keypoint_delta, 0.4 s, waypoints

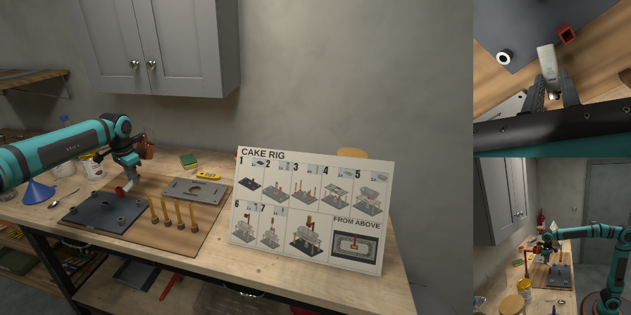R -418 522 785, -1 100 7, -78 -5 62, 23. Base. Camera 611, -2 49 87, 100 5 0

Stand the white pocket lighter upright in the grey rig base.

R437495401553468599557470583 B500500500
